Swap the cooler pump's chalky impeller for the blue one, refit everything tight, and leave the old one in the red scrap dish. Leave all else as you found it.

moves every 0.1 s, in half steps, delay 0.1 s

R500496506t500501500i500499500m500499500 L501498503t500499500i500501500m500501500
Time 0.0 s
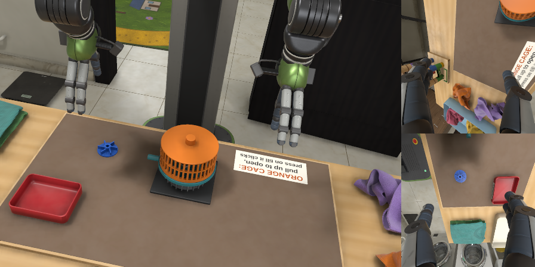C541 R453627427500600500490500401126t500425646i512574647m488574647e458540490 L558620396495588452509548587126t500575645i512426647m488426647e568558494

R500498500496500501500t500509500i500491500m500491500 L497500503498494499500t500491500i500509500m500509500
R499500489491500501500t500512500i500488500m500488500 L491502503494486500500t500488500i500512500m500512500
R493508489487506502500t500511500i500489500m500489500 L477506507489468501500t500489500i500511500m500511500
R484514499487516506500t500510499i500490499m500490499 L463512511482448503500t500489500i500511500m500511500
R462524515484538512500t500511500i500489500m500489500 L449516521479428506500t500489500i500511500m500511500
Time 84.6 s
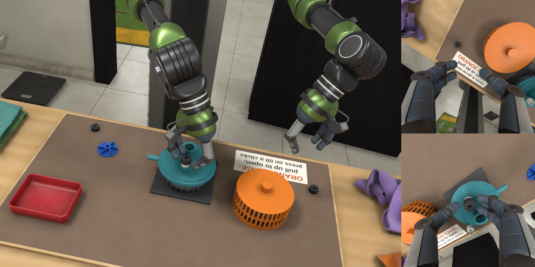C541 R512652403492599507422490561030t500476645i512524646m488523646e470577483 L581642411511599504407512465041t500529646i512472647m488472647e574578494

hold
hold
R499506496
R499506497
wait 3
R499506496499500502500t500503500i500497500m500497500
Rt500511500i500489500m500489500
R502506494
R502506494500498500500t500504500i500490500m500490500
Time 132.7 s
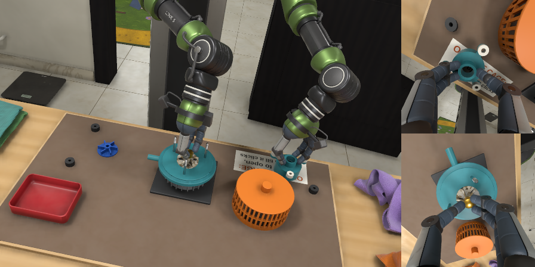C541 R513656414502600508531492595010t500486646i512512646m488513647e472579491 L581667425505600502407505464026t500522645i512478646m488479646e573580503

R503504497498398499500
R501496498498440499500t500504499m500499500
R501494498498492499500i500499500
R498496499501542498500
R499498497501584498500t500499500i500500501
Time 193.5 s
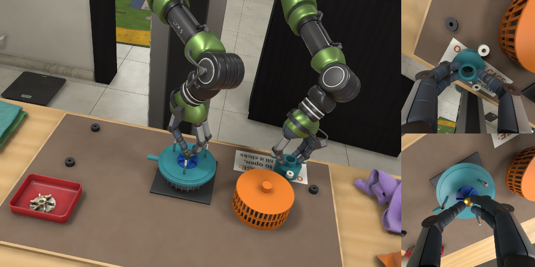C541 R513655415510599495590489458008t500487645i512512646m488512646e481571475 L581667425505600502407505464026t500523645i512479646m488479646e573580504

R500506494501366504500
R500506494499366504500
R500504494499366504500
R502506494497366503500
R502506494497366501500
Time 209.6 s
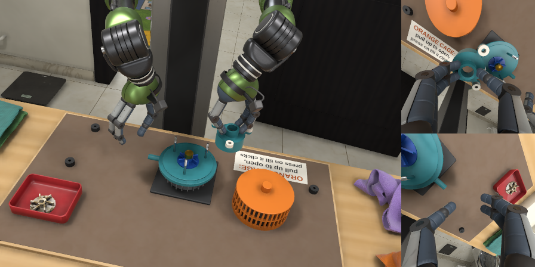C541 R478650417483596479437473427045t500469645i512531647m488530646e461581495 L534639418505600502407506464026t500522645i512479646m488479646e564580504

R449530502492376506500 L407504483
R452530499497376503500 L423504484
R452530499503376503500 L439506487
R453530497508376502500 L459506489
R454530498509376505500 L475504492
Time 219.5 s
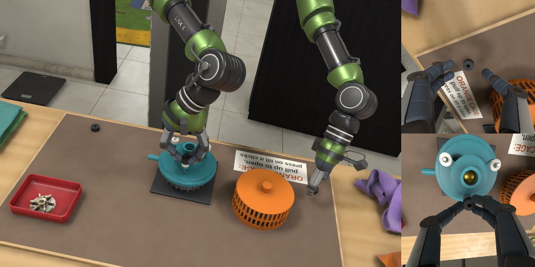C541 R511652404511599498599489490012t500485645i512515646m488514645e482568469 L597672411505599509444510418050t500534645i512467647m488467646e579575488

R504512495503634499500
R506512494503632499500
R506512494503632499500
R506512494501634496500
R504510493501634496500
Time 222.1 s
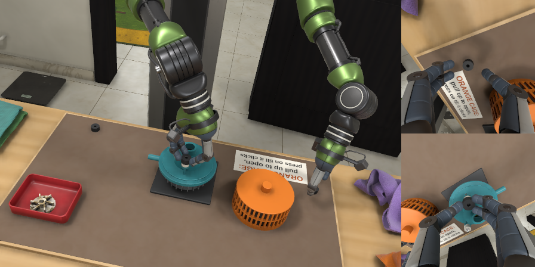C541 R512651404491599506416489553015t500482645i512516646m488514645e470577483 L597672411505599509444510418050t500534645i512467647m488467646e579575488

R501494496498372499500t500496500i500505500m500505501
R501498496501366498500t500496500m500505501
R501504496501364498500t500498500i500503500
R502506494503364499500
R502506494502364501500
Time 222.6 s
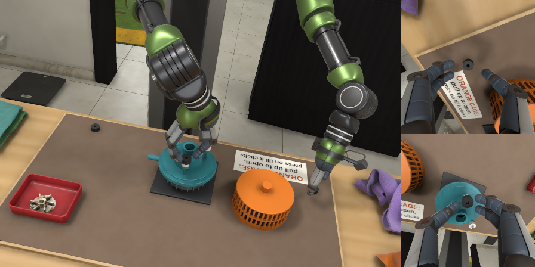C541 R512650404490599495408489464027t500477646i512521646m488520646e472573474 L597672411505599509444510418050t500534645i512467647m488467646e579575488

R500506494500364500500m500501500
R499508496500364500500
R499508496502364501500
R500508494502364501500
R501506492502364501500
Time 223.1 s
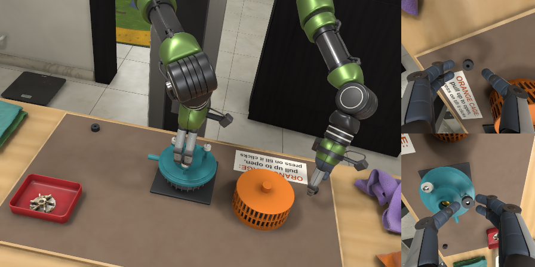C541 R512650404499599488487488402028t500477646i512522646m488521646e478566464 L597672411505599509444510418050t500534645i512467647m488467646e579575488

R501506492500364500500
R498506493499364502500
R498508493499362502500
R498506493499362502500
R500506494501364503500
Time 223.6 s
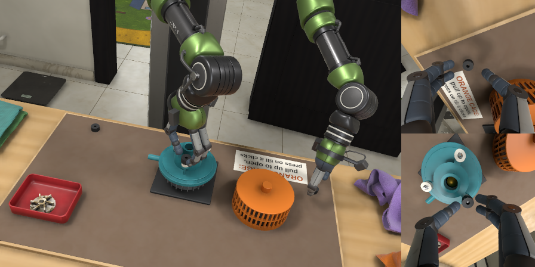C541 R512650404509599493580488441028t500477646i512522646m488522646e483565465 L597672411505599509444510418050t500534645i512467647m488467646e579575488

R499506496499364502500
R500506494499364502500
R500506494499364502500
R500510494499364502500
R502514494500364500500
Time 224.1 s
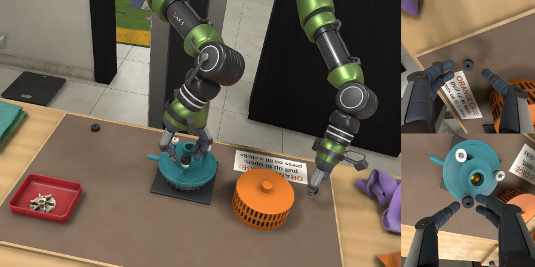C541 R512650403510599505590489541028t500477646i512522646m488522646e480572475 L597672411505599509444510418050t500534645i512467647m488467646e579575488

R502518494498364499500
R502518492498372499500
R500516494498410499500
hold
hold
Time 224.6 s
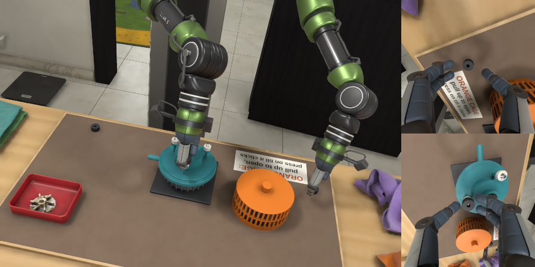C541 R512652403502599511516489598028t500477646i512522646m488522646e474576483 L597672411505599509444510418050t500534645i512467647m488467646e580575488

R501506496500498500500
R501506496
Rt500504500i500496500m500496500
Rt500512500i500489500m500489500
R501506498t500503499i500498500m500498500
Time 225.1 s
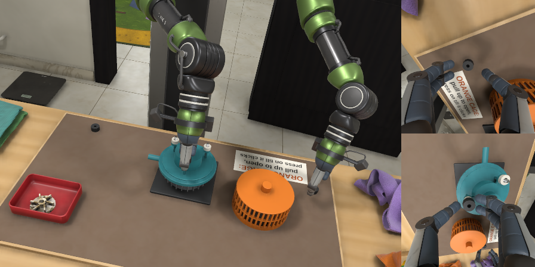C541 R512652403501599511511489599024t500479646i512520646m488520646e473577484 L597672411505599509444510418050t500534645i512467647m488467646e580575488

R501506498500502500500t500502500i500498500m500498500
Rt500503499i500499499m500499499
R501506496500502500500t500508498i500495499m500495499
R501506496500504500500t500511497i500492498m500492498
R499506496500516500500t500511496i500492498
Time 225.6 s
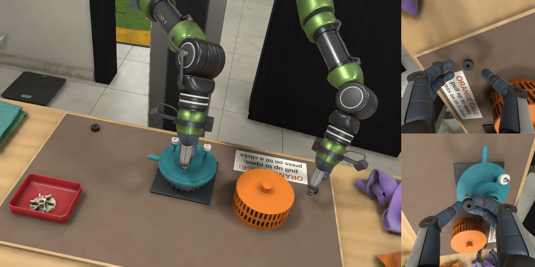C541 R512652403501599510512489599015t500483645i512516646m488515646e473577484 L597672411505599509444510418050t500534645i512467647m488467646e579575488

R499506497500532500500m500493498
R499506497500558500500
R499506497500584500500
R499506497500610500500
R499506497502628501500
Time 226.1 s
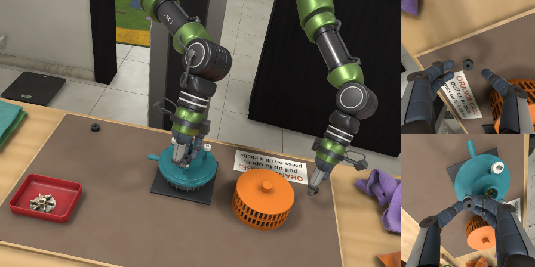C541 R512652403506599509550489586013t500484645i512514646m488514646e475576482 L597672411505599509444510418050t500534645i512467647m488467646e579575488

R501506498502638501500
R501508498502640501500
R501508498502642501500
R503508497502642501500
R504508495502640501500
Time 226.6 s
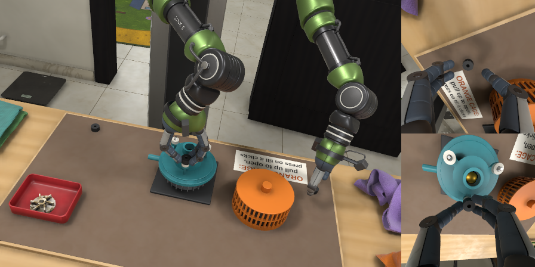C541 R511652404512599499599488498013t500484645i512514646m488514646e482569471 L596672411505599509444510418050t500534645i512467647m488467646e579575488

R504510495502640501500
R504510493503640499500
R506510494503642499500
R507510492503642499500
R505508491503640499500
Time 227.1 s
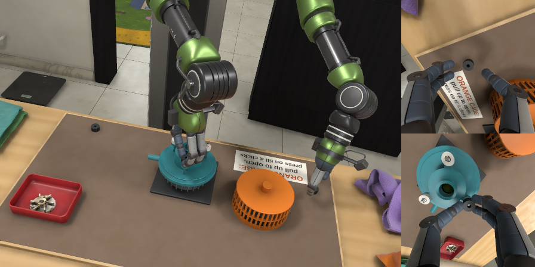C541 R512652404504599489545488411013t500484645i512514646m488514646e483563462 L597672411505599509444510418050t500534645i512467647m488467646e579574488

R505508491503640497500
R505508491501640496500
R504508493501642496500
R502506492501642498500
R502506492501642498500
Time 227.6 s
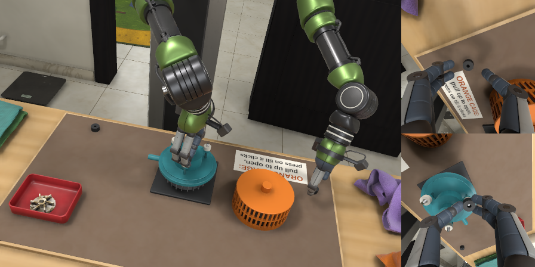C541 R512652404493599491442488419013t500484645i512514646m488514646e477567465 L597672411505599509444510418050t500534645i512467647m488467646e580575488

R501506492501642498500
R501506492499642497500
R498506493499640497500
R498506493497638497500
R498506493497632497500
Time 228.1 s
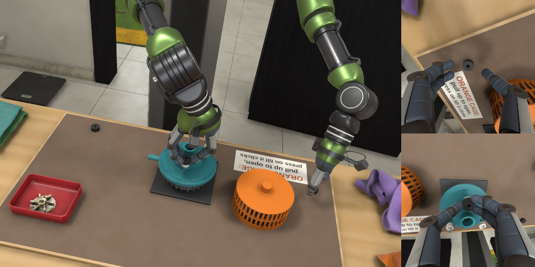C541 R512652404488599502402488514013t500484645i512514646m488514646e471574477 L597672411505599509444510418050t500534645i512467647m488467646e579575488

R500506494497594497500
hold
R499506496498516499500
hold
hold
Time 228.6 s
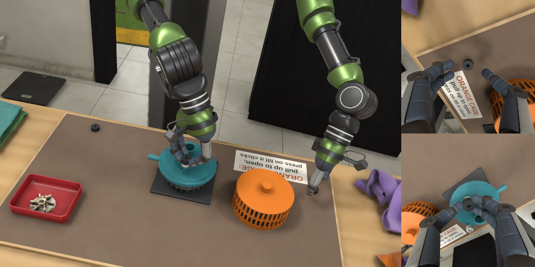C541 R512652403492599507422490561013t500484645i512514646m488514646e470577483 L596672411505599509444510418050t500534645i512467647m488467646e579575488

Rt500508497i500495498m500495498
R499504496500496500500t500503499i500498499m500498499
R501502496500482500500t500499500i500501500m500501500
R501496498500460500500t500498500i500502500m500502500
R501492498500424500500t500497500i500503500m500503500
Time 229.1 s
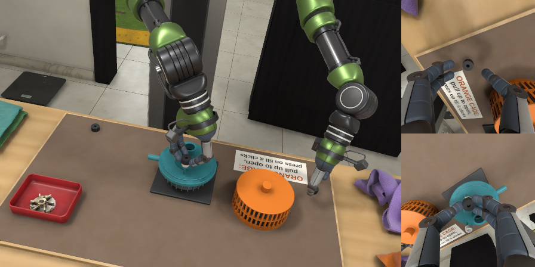C541 R512652404491599506418490556015t500482645i512515647m488514646e470577483 L597672411505599509444510418050t500534645i512467647m488467646e579575488

R501490498500392500500t500496500i500504500m500505500
R501496498500372500500t500495500i500505500m500506500
R501502496500364500500
R501506496500364500500t500499500i500503500
R500506494502364501500
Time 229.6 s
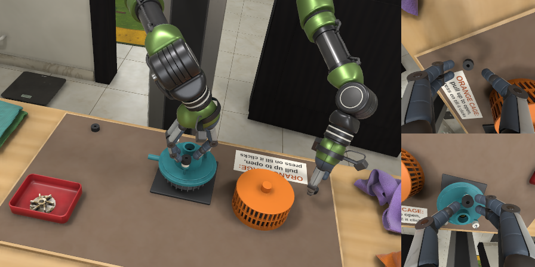C541 R512650404489599496404489473027t500477645i512521647m488521646e471574477 L597672411505599509444510418050t500534645i512467647m488467646e579575488

R499506496502364501500
R500506494502364501500
R501508496502364501500
R500508494502364501500
R500508494502364501500
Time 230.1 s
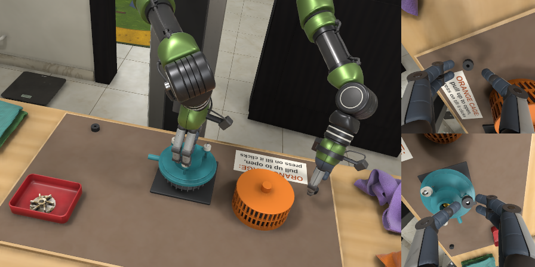C541 R512650404497599489477488403027t500477645i512522647m488521646e477567465 L597672411505599509444510418050t500534645i512467647m488467646e579575488

R501506492502364501500
R501506492502364501500
R500506494502364501500
R500508494501364503500
R498508493499364502500
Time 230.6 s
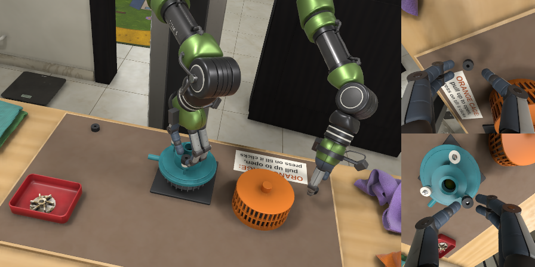C541 R512650404508599493573489433027t500477645i512522647m488521646e483564463 L597672411505599509444510418050t500534645i512467647m488467646e579575488

R498506493499362502500
R498506493499362502500
R500504494499364502500
R500506494499364502500
R502510494500364500500
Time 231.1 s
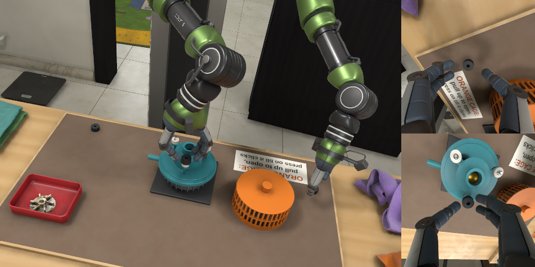C541 R512650403510599503594489531027t500477645i512522647m488521646e481570473 L597672411505599509444510418050t500534645i512467647m488467646e579575488

R502514494500364500500
R502518494498364499500
R502518494498372499500
R500516494498410499500
R500510494
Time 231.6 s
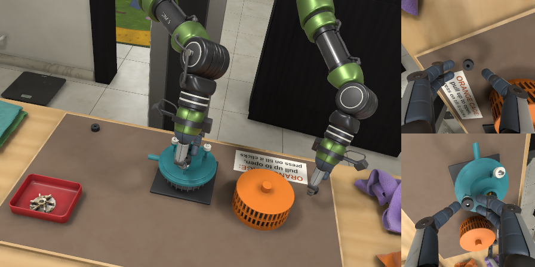C541 R512652404502599511522489597027t500477645i512522647m488521646e474576483 L597672411505599509444510418050t500534645i512467647m488467646e579575488

R500508494498486499500
hold
hold
R501506498t500504500i500496500m500497500
R501506498502502501500t500511500i500489500m500489500
Rt500503499i500498499m500498500
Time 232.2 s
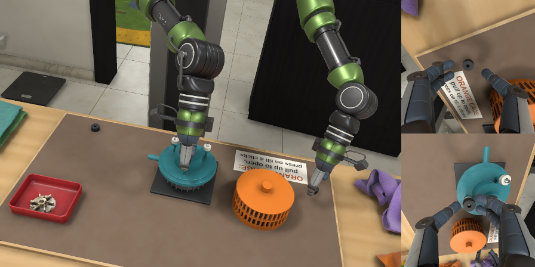C541 R512652403501599510510490599026t500478645i512521647m488521646e473577484 L597672411505599509444510418050t500534645i512467647m488467646e580574488

R501504496500502500500t500501500i500498500m500498500
R501506498500502500500t500502500i500499500m500499500
R501506498500506500500t500507498i500495499m500496499
R499506496500516500500t500510497i500493498m500493498
R499506496500530500500t500512495i500492497m500492497
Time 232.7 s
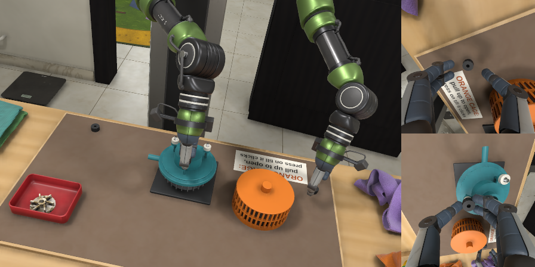C541 R512652403501599510512490599016t500482646i512515646m488516647e473577484 L597672411505599509444510418050t500534645i512467647m488467646e579575488

R499506497502558501500t500511496i500493498
R499506497502584501500i500494498
R499506497500612500500
R498506499500628500500
R500506500500638500500
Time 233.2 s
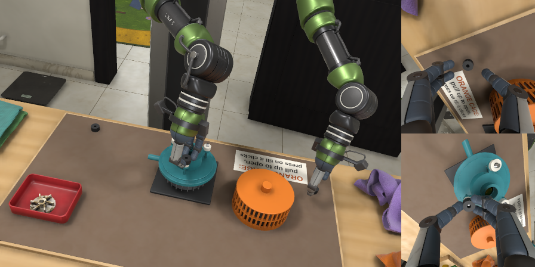C541 R512652403507599509557489581013t500484645i512513646m488515646e476575480 L597672411505599509444510418050t500534645i512467647m488467646e579575488

R501506498502640501500
R501506498502640501500
R503508497502640501500
R503508497502640501500
R504508495502640501500
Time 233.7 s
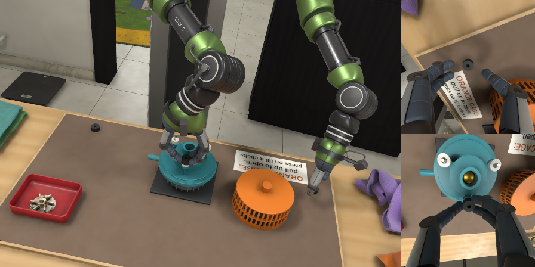C541 R511653404511599497599488488013t500484645i512513646m488515646e482568469 L597672411505599509444510418050t500534645i512467647m488467646e579575488

R504508493503640499500
R504508493503640499500
R504508493503640499500
R504508493503640499500
R504508493501640498500
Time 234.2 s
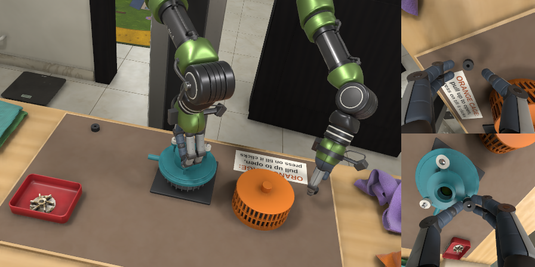C541 R512653404503599489535488407013t500484645i512514646m488515646e482563461 L597672411505599509444510418050t500534645i512467647m488467646e579575488

R504506493501640498500
R504506493501640498500
R502506492501640498500
R502506492501640498500
R501506492501640498500
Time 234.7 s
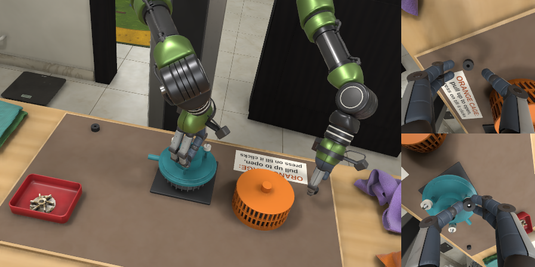C541 R512653404492599491434488426013t500484645i512514646m488515646e475569467 L597672411505599509444510418050t500534645i512467647m488467646e580575488

R500506494501640498500
R500506494501640498500
R498506493498638499500
R498506493498630499500
R499504496498592499500
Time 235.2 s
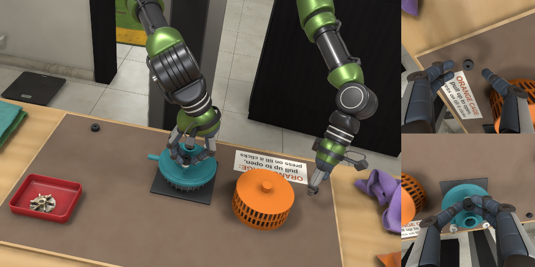C541 R513653404489599504404489525013t500484645i512514646m488514646e471575479 L597672411505599509444510418050t500534645i512467647m488467646e580575488

R499504496498548499500
hold
hold
Rt500507497i500495498m500495498
Rt500506498i500496499m500496499
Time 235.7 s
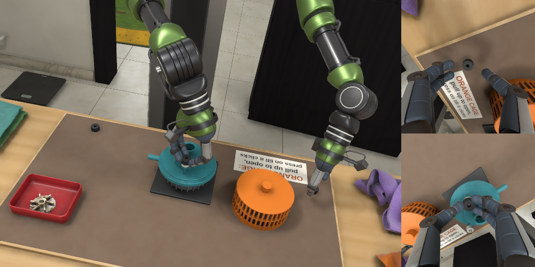C541 R512653403492599507422490562013t500484645i512514646m488514646e470577483 L596672411505599509444510418050t500534645i512467647m488467646e579575488

hold
Rt500503499i500498499m500498499 L502516494t500493500i500508500m500507500
Rt500501500i500499500m500499500 L504532495t500488500i500512500m500512500
R499504497500490500500t500499500i500501500m500501500 L504542493501500498500t500488500i500512500m500512500
R501500498500474500500t500498500i500503500m500503500 L504540493t500488500i500512500m500512500
R501496498500448500500t500497500i500504500m500504500 L503530490t500488500i500512500m500512500
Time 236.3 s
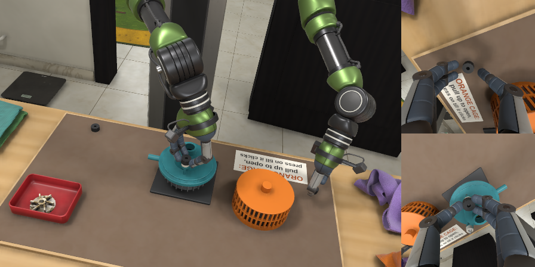C541 R512652403491599506421489560015t500482646i512515646m488515646e470577483 L597675411506599509444510418031t500524645i512476647m488476646e581573485

R501492498502412501500t500496500i500506500m500505500 Lt500499500i500502500m500501500
R501494498502384501500m500504500 L501518496500498500500t500495499i500504499m500503499
R501498496500368500500m500503500 Lt500492497i500506498m500505498
R503504497500364500500 L501516496t500490496i500508497m500508497
R502506494501362498500i500501500 Lt500491497m500507498
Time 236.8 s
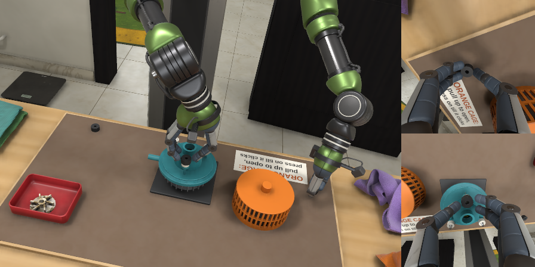C541 R512650404488599499401488497026t500478646i512521647m488520646e471575478 L597677410506600508445510417015t500517645i512485646m488484646e581572482

R501506496503362499500m500501500
R499506496502364501500
R501506496502364501500
R502506494500364500500
R502508492502364501500
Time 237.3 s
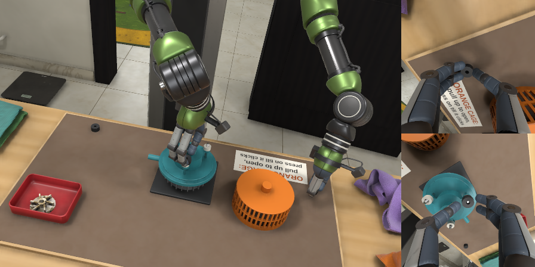C541 R512650404495599489455488411027t500477646i512522647m488522646e476568466 L597677410506600508445510417013t500515644i512486646m488485646e581572483

R501508492502364501500
R501508492502364501500
R501506492500364500500
R500508494499364502500
R500506494499364502500
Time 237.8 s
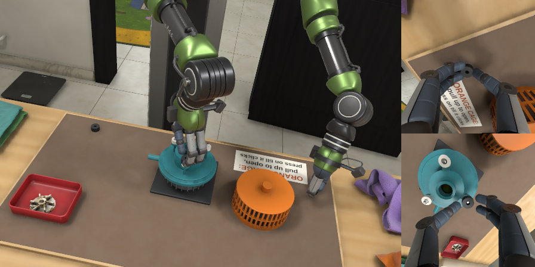C541 R512650404507599490556488418027t500477646i512522647m488522646e482564463 L597677410506600508445510417012t500515644i512486646m488485646e581572483

R500506494499364502500
R501506492499364502500
R500506494499364502500
R502506494499364502500
R502508494499364502500
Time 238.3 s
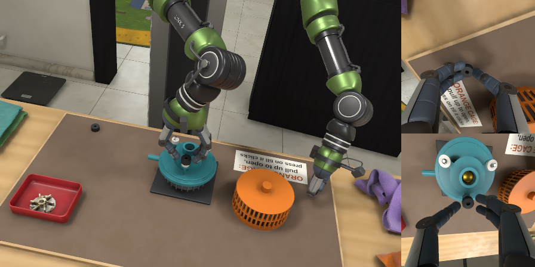C541 R512650404512599501599488508027t500477646i512522647m488522646e481570472 L597677410506600508445510417013t500515644i512486646m488485646e581572483

R502512494499362502500
R502516494497362501500
R502518494498364499500
R502518492498386499500
R501514492498430499500
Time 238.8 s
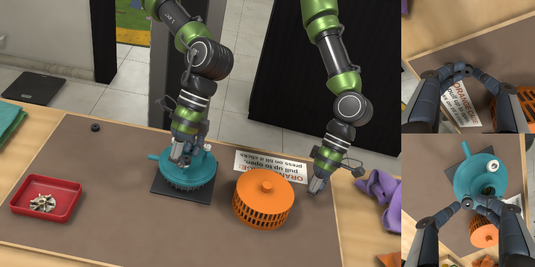C541 R512652404505599511540488591027t500477646i512522647m488522646e475576482 L597677410506600508445510417013t500516644i512486646m488485646e581572483

hold
R501506496
hold
hold
hold
Rt500504500i500497500m500497500
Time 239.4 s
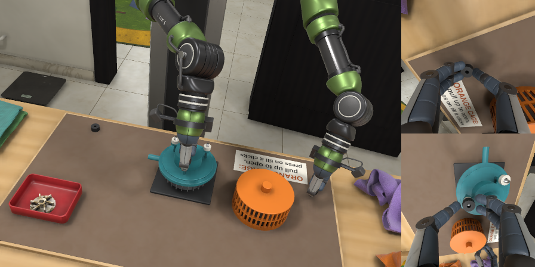C541 R512652403502599511511489599027t500477646i512522647m488522646e473577484 L597677410506600508445510417013t500515644i512486646m488485646e581572483

Rt500511500i500489500m500489500
R501506496499502502500t500504498i500497499m500498499
Rt500503500i500498500m500498500
Rt500500499i500495500m500495500
R501506496500504500500t500499500i500496500m500497500
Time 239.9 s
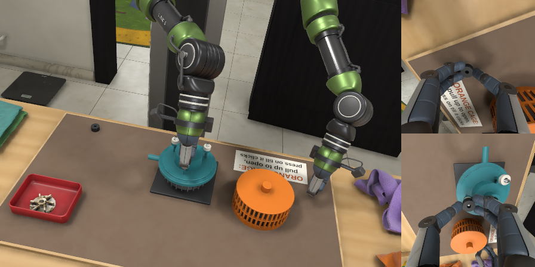C541 R512652403501599510512490599017t500482645i512517646m488517646e473577484 L597677410506600508445510417012t500515644i512486646m488485646e581572483

R501506496500516500500t500499500i500495500m500496500
R501506496500532500500t500505498i500498499m500498499
R501506496502558501500t500512496i500494498m500494498
R499506496503584499500t500514495i500494497m500493497
R499506496500610500500i500493497m500493497
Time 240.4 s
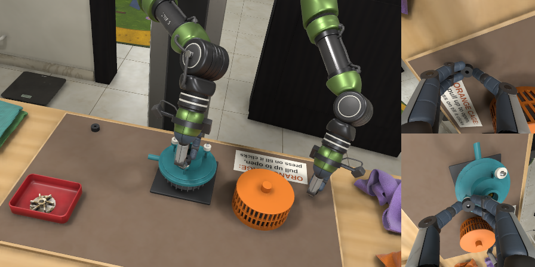C541 R512653403504599510536489593013t500483645i512513646m488514646e474576483 L597677410506600508445510417012t500515644i512486646m488485646e581572483

R499506497500628500500t500514495i500492497m500492497
R501506498499638502500t500515494i500491496m500490496
R501506498502640501500i500490496
R503506497502640501500m500489496
R503508497502640501500
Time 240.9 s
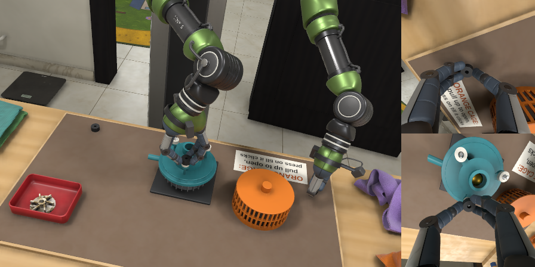C541 R511653404511599502597489520012t500484645i512513646m488514646e481571474 L597677410506600508445510417012t500515644i512486646m488485646e581572483

R504508495502640501500
R504508493503640499500
R504510493503640499500
R507510492503640499500
R505510491503640499500
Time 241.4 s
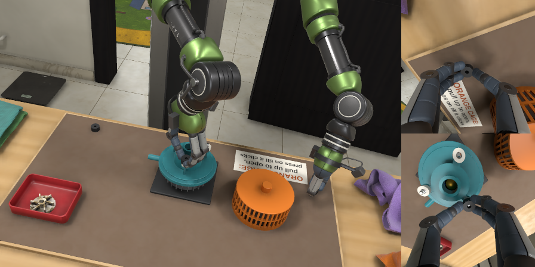C541 R512653404507599491563488423011t500485645i512513646m488514646e483564462 L597677410506600508445510417012t500515644i512486646m488485646e581572483

R505508491503640499500
R504508493501642498500
R504508493501642498500
R504506493501642496500
R502506492501640496500
